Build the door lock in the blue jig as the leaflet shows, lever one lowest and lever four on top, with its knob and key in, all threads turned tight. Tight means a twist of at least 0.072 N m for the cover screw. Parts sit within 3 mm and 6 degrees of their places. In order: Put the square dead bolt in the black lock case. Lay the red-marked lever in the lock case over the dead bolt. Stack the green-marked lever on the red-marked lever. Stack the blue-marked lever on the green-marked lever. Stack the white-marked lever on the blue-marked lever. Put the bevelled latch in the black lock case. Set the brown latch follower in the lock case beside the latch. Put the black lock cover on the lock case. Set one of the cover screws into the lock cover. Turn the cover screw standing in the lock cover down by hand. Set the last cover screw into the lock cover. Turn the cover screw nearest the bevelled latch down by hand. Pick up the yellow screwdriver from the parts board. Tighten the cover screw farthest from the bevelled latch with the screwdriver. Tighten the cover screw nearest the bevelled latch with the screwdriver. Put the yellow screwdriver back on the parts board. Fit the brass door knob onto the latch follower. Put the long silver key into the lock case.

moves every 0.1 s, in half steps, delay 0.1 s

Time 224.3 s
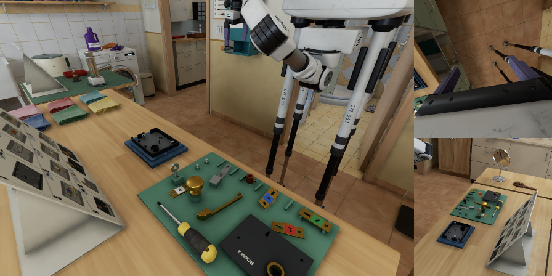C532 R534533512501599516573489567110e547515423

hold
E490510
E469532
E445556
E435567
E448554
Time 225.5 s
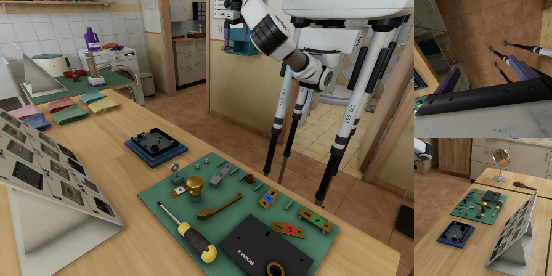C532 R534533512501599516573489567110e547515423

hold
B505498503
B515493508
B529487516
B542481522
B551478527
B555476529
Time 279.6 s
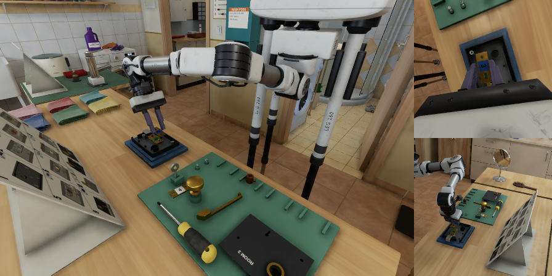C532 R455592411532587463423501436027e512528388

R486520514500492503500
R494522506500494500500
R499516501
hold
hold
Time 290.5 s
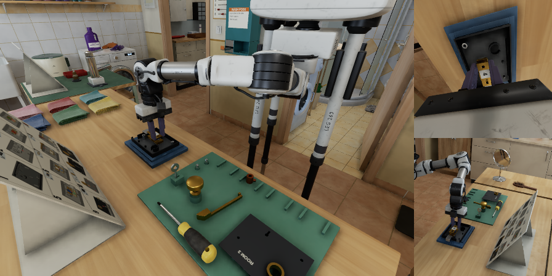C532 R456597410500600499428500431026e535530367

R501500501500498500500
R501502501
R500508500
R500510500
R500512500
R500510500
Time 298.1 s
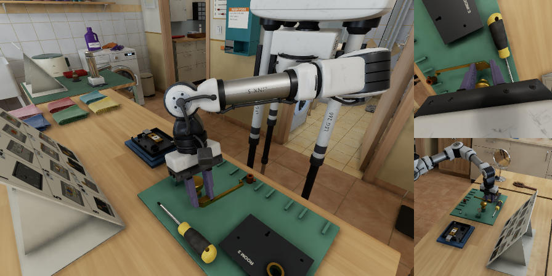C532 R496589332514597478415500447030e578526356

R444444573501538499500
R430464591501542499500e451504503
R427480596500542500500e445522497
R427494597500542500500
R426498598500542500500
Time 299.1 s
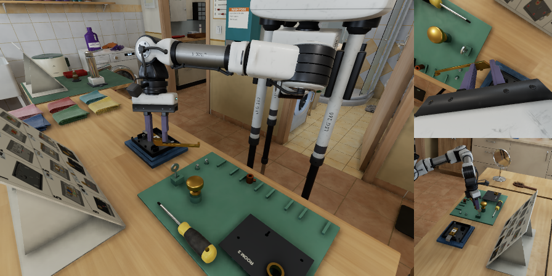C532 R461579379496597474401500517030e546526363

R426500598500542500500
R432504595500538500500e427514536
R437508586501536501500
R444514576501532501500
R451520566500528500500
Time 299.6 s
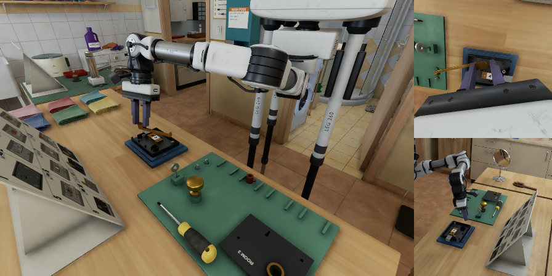C532 R443580403487597478413500550030e528529373

R459526555500524500500
R467532546499522501500
R475540535499522501500
R481546526500520500500
R489544514501516501500
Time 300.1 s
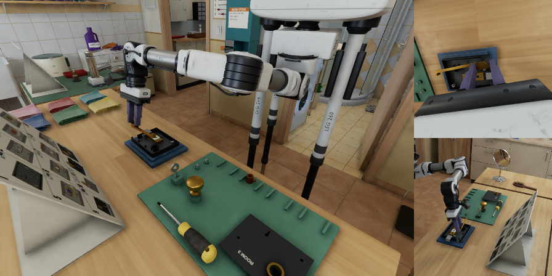C532 R433588415482596480426500567030e519534378

R494538506501510501500
R500522500
R500508500500502500500
hold
hold
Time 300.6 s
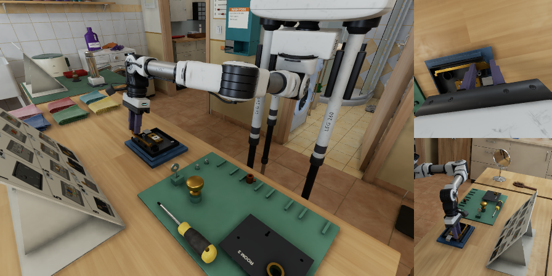C532 R432595417480596482431499572030e519537377

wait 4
R500500503
R500502503500502500500
R499504501
R500508500
R500508500
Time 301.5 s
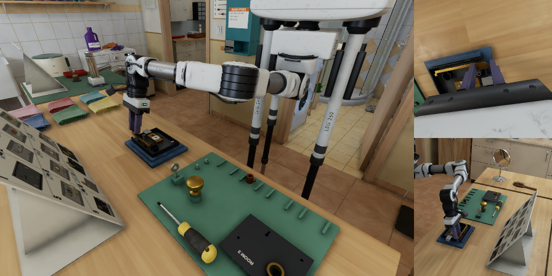C532 R432595417480596482431499573030e519537377

R500510500
R500510500
R500512500
R500510500
R500510500
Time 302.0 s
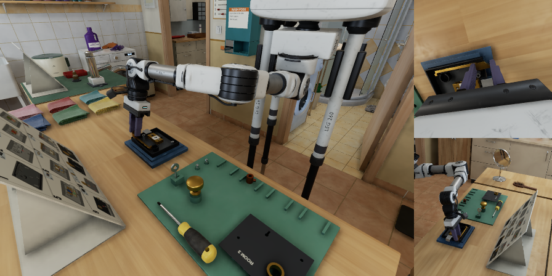C532 R432598417480596482431499573030e519539377

R500512500
R500512500
R500510500
R500498500
hold
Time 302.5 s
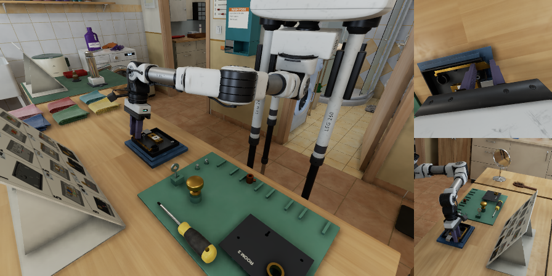C532 R432601417480596482431499573030e518540376

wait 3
R500500500
hold
hold
R501500499
hold
hold
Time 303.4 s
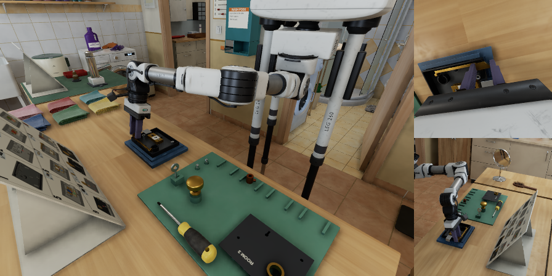C532 R432600417480596482431499573030e519539376

R500498500500498500500
hold
hold
R500500500
hold
hold
R500500500500498500500
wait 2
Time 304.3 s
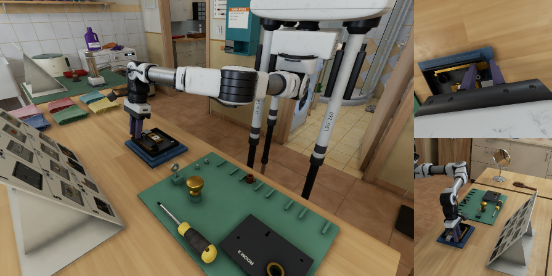C532 R432600417481596482430499572030e519539376

R500500500
R500502500
R500504500
R500506500
R500506500
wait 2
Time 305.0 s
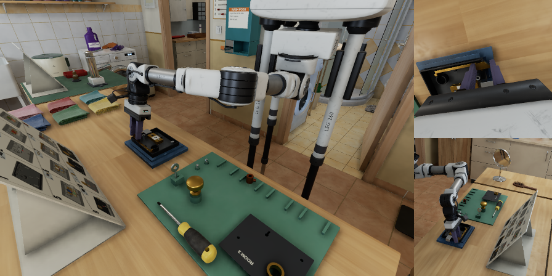C532 R432601417481596482430499572030e518540376

hold
R500500500500500500510
R500500500500500500506
hold
hold
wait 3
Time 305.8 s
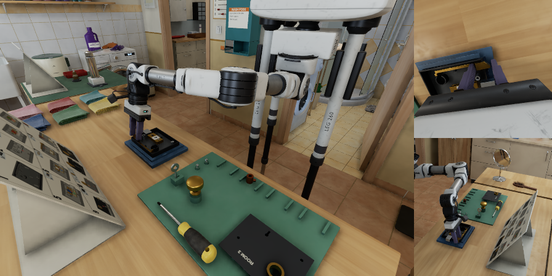C532 R432601417481596482430499572036e518540376

hold
R501482499500498500500
R507464496499496501500
R533454479497486503500
R564458462497476503500
R586470447494470503500
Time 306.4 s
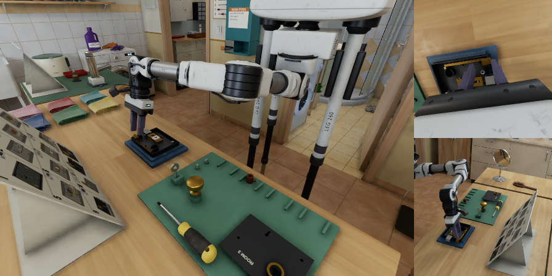C532 R439594413481596479424499565036e524534373

R598484441494468503500
R603494438494466503500
R605498440496466502500
R605500440496468502500
R606500438494468500500
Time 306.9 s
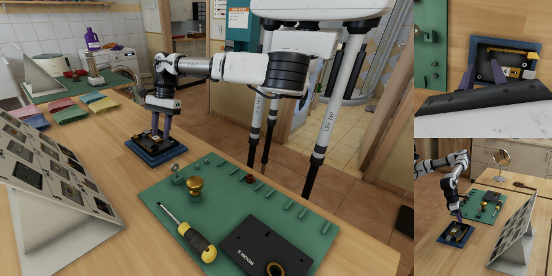C532 R465591397486594470408499540036e547528362

R606500438493466502500
R606500438494466500500e594508471
R606500438494466500500e593530470
R605500437494466500500e596524478
R606500438493466499500
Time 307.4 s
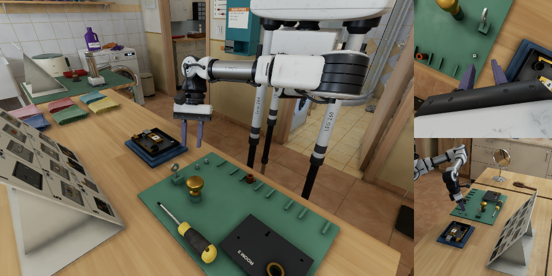C532 R493591382495592462401499511036e572529355

R605500440493466499500
R598500444494468497500
R591500448494472497500
R581502456496476499500
R570504462496478499500
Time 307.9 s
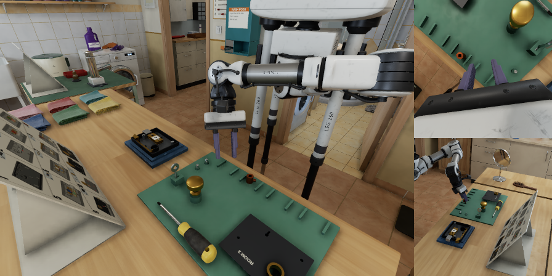C532 R518591368506590458401500485036e597528357

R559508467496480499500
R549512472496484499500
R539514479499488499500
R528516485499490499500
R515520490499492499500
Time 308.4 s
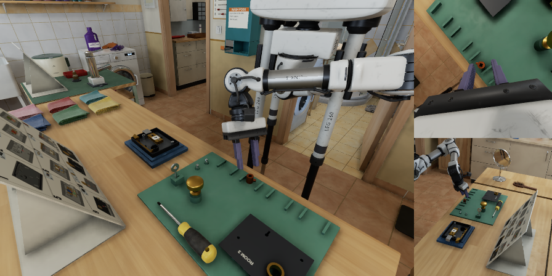C532 R530594361513589457404500471036e608529360

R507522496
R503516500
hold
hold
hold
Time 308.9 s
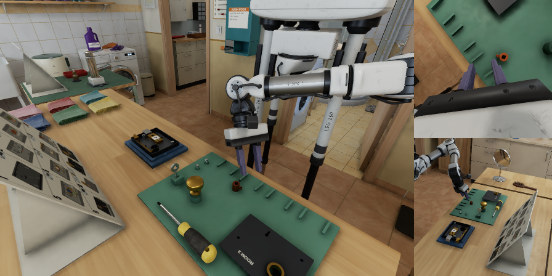C532 R531598361514589457405500470036e608530360

hold
R494492497500510500496
R488486492500522500500
R478488485500540500500
R468494481500556500500
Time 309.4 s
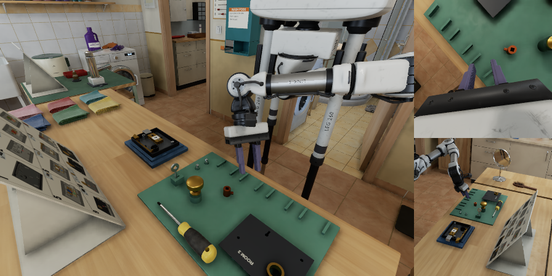C532 R528596359507589455401500485032e610530361

R468498481500556500500
R474502484500548500500
R483510489500532500500
R491514495499518501500
R497512500
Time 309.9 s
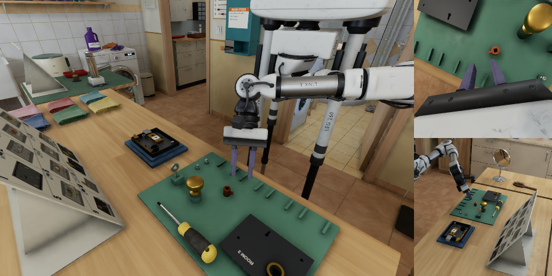C532 R522597356490589455402500521032e616534362

R500504500500502500500
R500500500
hold
hold
R490490493
R476482485500498500500
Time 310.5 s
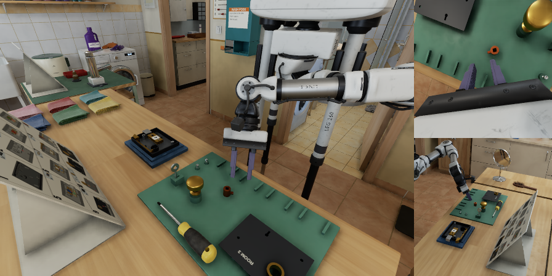C532 R522597356490589456402500522032e615534361

R466484478
R463494475500498500500
R467502477
R474506484
R484512490
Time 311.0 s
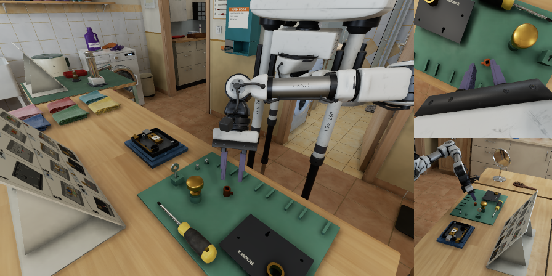C532 R514595350491589456402500521032e607534358

R493514496
R497510497
hold
hold
hold
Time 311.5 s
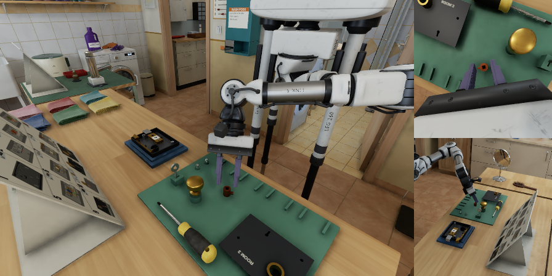C532 R512597349491589455402500521032e606535358

hold
R500510500
R500520500
R500526500
R500522500
R500514500
hold
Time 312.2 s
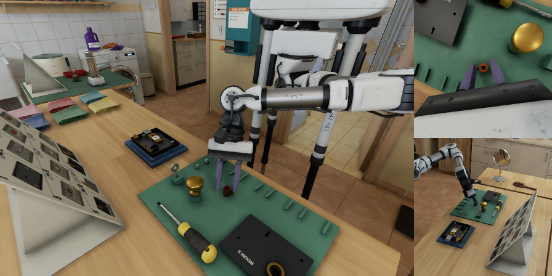C532 R512602349491589455402500521032e606537357

hold
hold
R500500500500500500468
hold
hold
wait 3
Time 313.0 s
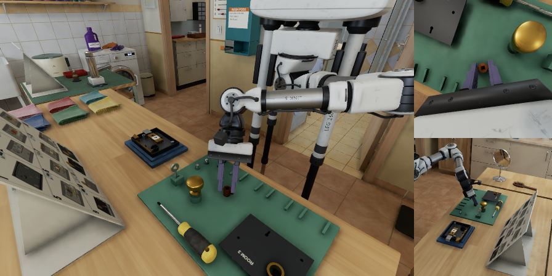C532 R512603349491589455402500521019e606537357

hold
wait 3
R500484500500506500500
R494464503500516500500
R481448515500534500500
R465442528500552500500
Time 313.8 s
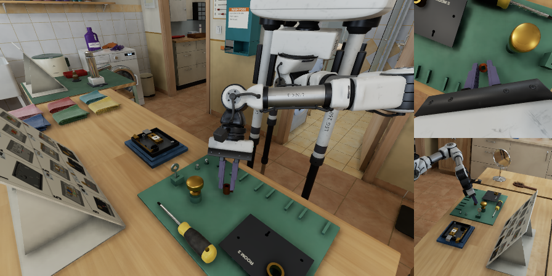C532 R512598350487589456404500528019e608535358

R449450539500562500500
R437462548500566500500
R429478557500566500500e470520485
R426486560500566500500
R428494561501566499500
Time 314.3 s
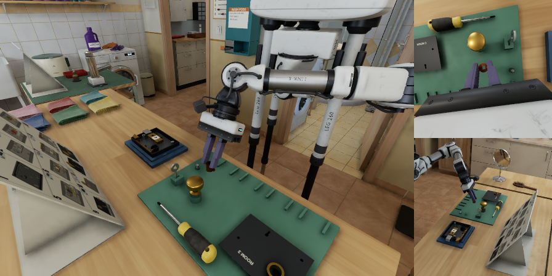C532 R496588362466589470434500575019e603537356

R429496560500566500500
R431500561501566501500
R431500561501568501500
R432502562500568500500
R434500564500566500500
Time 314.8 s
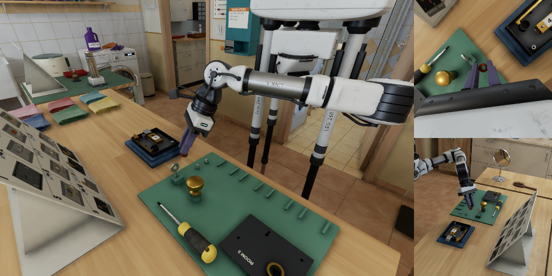C532 R478587377455589495489500599019e588543352

R435500562500566500500
R436500561500564500500
R441504557500560500500
R447506552500556500500
R456508543500548500500
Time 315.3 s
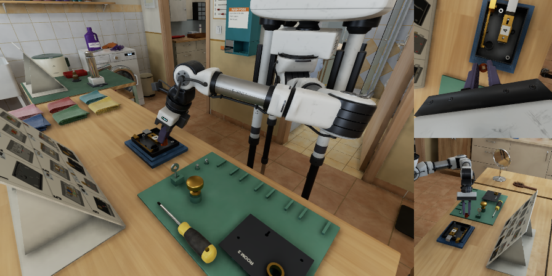C532 R461587393459589520544500590019e568550351

R465510536500540500500
R474514527500532500500
R481518520500526500500
R488520513501518501500
R494520506501512501500
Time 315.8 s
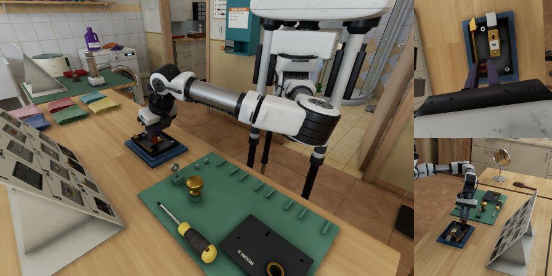C532 R454591401467589532570500571019e557554353

R499514501500506500500
hold
hold
hold
hold
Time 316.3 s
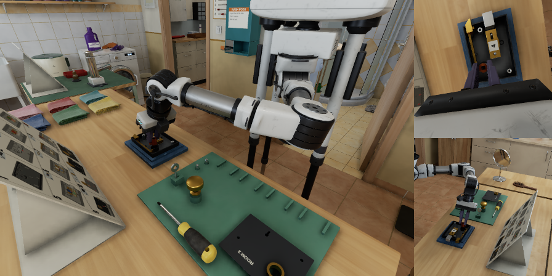C532 R453593401469589533573500569019e556556353

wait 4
R497502500500498500500
R497506500
R500510500
R500512500
R500512500
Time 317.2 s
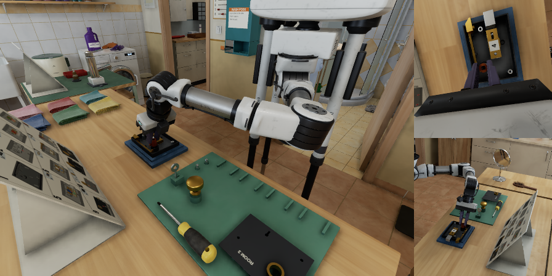C532 R453595401468589533572500569019e556556353

R500512500
R500512500
R500512500
R500512500
R500512500
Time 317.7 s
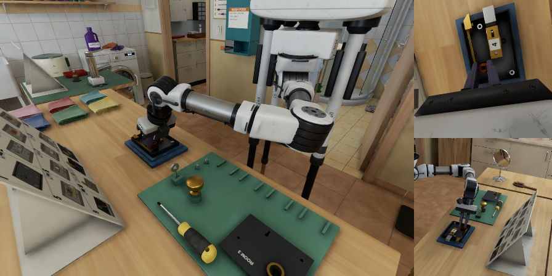C532 R453598401468589533572500569019e557558353

R500510500
R500506500
hold
hold
R500502500500500500510
R500502500500500500507
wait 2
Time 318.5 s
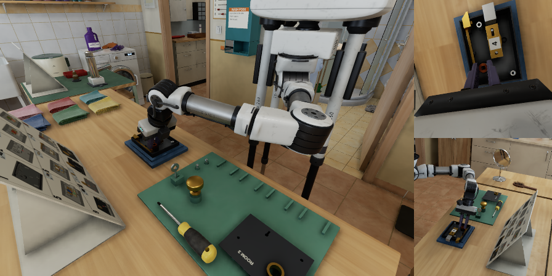C532 R453600401468589533572500569019e557559353

hold
hold
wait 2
R501480499500498500511e501498499
R506458494500494500500
R522438471500486500500
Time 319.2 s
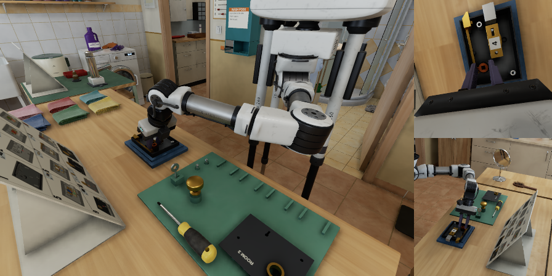C532 R453597401468589533571500570026e557558353

R540432444501480501500
R558448419501476501500
R569470408501476501500
R571488402501474501500
R571496399501474501500
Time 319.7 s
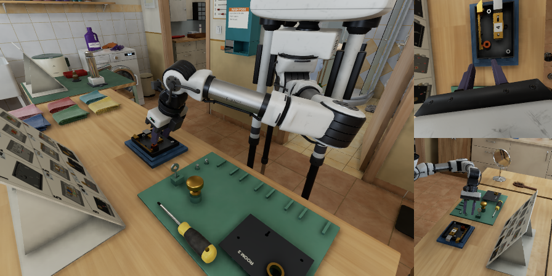C532 R466585383461588526557500582036e578554350

R571498399501474501500
R573500401501476501500
R574500399501476501500
R574500399501474501500
R574502399500474500500
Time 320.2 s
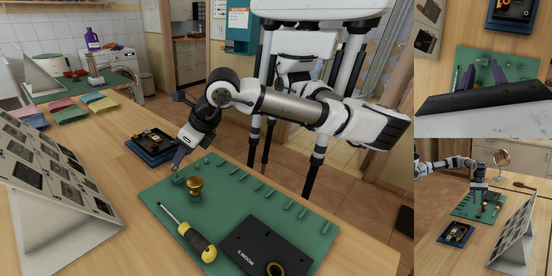C532 R485584357454587518536500593036e601557353

R573502401500474500500
R573500401500474503500
R574500399500474503500
R574500399501474501500
R571500402500476500500
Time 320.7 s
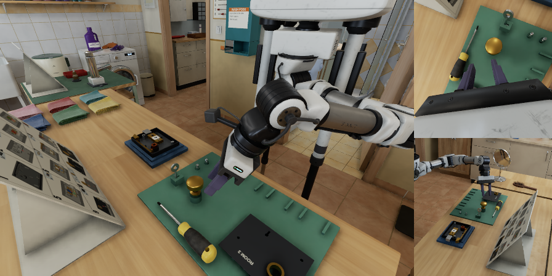C532 R504584331450586507513500599036e616559358

R569502408499476501500
R564502415499478501500
R556508424500480503500
R548512432500482500500
R540520444500486500500
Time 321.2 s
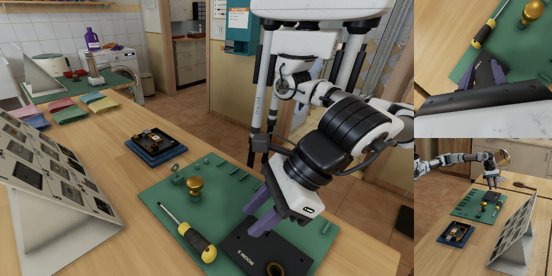C532 R521585308448585497493499600036e623560361

R534526455499488501500
R526534467499488501500
R518538476500488500500
R508540486500492500500
R504536493500494500500
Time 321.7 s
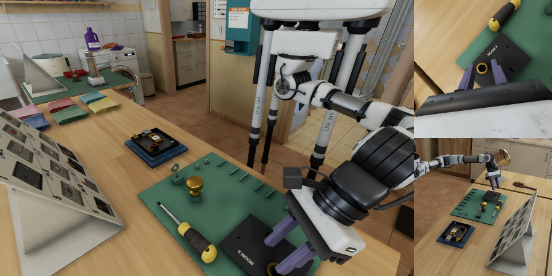C532 R528593298448585491483500598036e625564363

R501522499
hold
hold
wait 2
R497506497501500501506
R496512496503498503500
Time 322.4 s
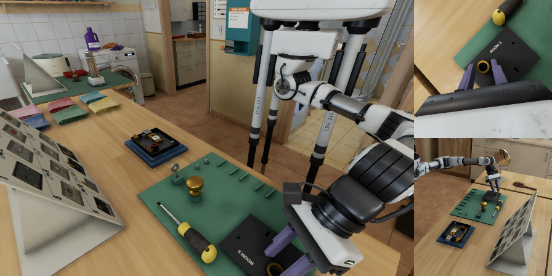C532 R529597298448585490481500598036e625566363

R497518497
R499520499
R500514500
hold
hold
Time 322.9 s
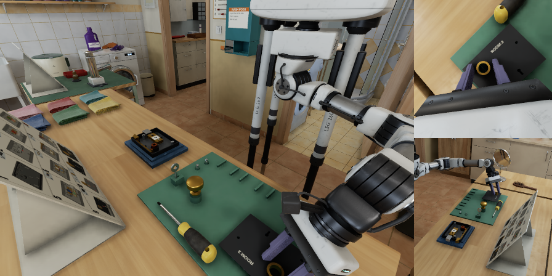C532 R528601297447584491480498598042e625568363

R500500500500500500460
R500500500500500500460
R500500500500500500460
hold
R500500500500500500468
hold
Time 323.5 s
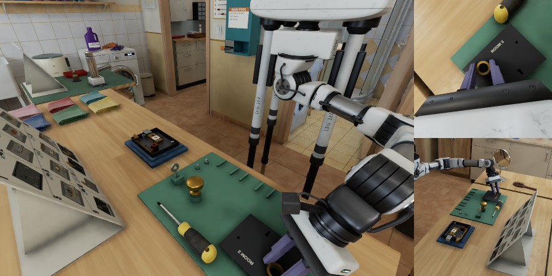C532 R528601297447584491480498598029e625568363

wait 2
R499480501
R497458506
R484430523
R470418543
R452428565
R442450581e491476495
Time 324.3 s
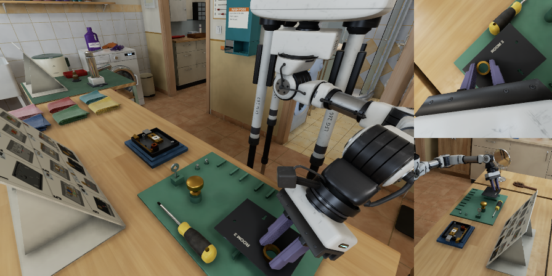C532 R524587303447584490480499598029e624559362

R434468589e486488492
R431480592e481484491
R431490592e481482491
R433496594500500500500e476486488
R431496592e467480485
